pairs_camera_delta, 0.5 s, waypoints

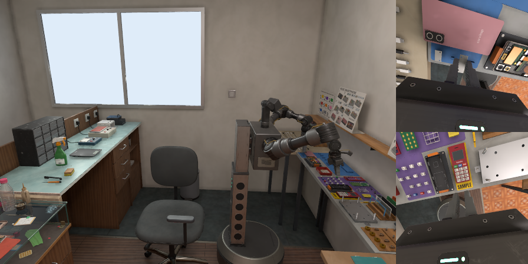R 899 268 1669, 25 93 27, -7 29 -95, 13. L 976 170 2381, 1 96 29, -7 29 -96, 16. Base. Camera 1754, 0 -96 -29

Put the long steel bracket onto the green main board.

R: position x=+0 y=+1 z=+0 rotation rx=+0.1 ry=+0.0 rz=+0.0 | L: position x=+23 y=+27 z=-101 rotation rx=+0.2 ry=+0.4 rz=+0.3 grip=-2 | base forward=+0 left=+0 turn_left=+0.0
